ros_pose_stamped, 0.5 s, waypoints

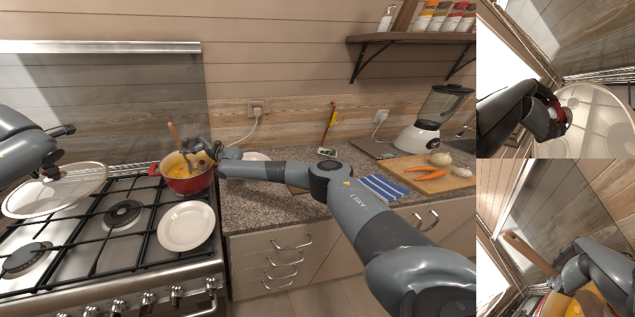R 760 54 178, 5 98 -17, 97 -1 25, 15, tips 17 30 123, 25 62 124, 6 61 124, -14 61 120. L 647 427 216, 9 9 -99, -71 -69 -12, 28, tips 17 -22 123, 26 -69 124, 6 -63 123, -14 -62 121. Base. Head -15 34. Camera 137 -22 520, 80 -22 -56, -26 -97 0
right_pose: {position: {x: 0.7604, y: 0.0536, z: 0.1782}, orientation: {x: -0.484, y: -0.591, z: -0.522, w: 0.380}}
right_gripper: {position: 0.0147}
right_thumb: {thumb_x: 0.0166, thumb_y: 0.0304, thumb_z: 0.1232}
right_index: {index_x: 0.0248, index_y: 0.0617, index_z: 0.1243}
right_middle: {middle_x: 0.0056, middle_y: 0.0615, middle_z: 0.1242}
right_ring: {ring_x: -0.0138, ring_y: 0.0606, ring_z: 0.1199}
left_pose: {position: {x: 0.6466, y: 0.4274, z: 0.2160}, orientation: {x: -0.919, y: 0.390, z: -0.022, w: 0.057}}
left_gripper: {position: 0.0279}
left_thumb: {thumb_x: 0.0169, thumb_y: -0.0217, thumb_z: 0.1231}
left_index: {index_x: 0.0255, index_y: -0.0688, index_z: 0.1241}
left_middle: {middle_x: 0.0056, middle_y: -0.0634, middle_z: 0.1234}
left_ring: {ring_x: -0.0139, ring_y: -0.0617, ring_z: 0.1210}
base: {forward: 0.0000, left: 0.0000, turn_left: 0.000}
head: {pan: -0.263, tilt: 0.595}

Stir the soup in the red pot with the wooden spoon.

right_pose: {position: {x: 0.7284, y: 0.0576, z: 0.1787}, orientation: {x: -0.484, y: -0.591, z: -0.521, w: 0.381}}
right_gripper: {position: 0.0000}
right_thumb: {thumb_x: 0.0197, thumb_y: 0.0535, thumb_z: 0.1152}
right_index: {index_x: 0.0239, index_y: 0.0480, index_z: 0.1196}
right_middle: {middle_x: 0.0056, middle_y: 0.0543, middle_z: 0.1211}
right_ring: {ring_x: -0.0137, ring_y: 0.0577, ring_z: 0.1188}
left_pose: {position: {x: 0.6458, y: 0.4268, z: 0.2185}, orientation: {x: -0.919, y: 0.390, z: -0.023, w: 0.058}}
left_gripper: {position: 0.0130}
left_thumb: {thumb_x: 0.0194, thumb_y: -0.0467, thumb_z: 0.1171}
left_index: {index_x: 0.0245, index_y: -0.0519, index_z: 0.1200}
left_middle: {middle_x: 0.0056, middle_y: -0.0525, middle_z: 0.1184}
left_ring: {ring_x: -0.0141, ring_y: -0.0616, ring_z: 0.1211}
head: {pan: -0.261, tilt: 0.595}
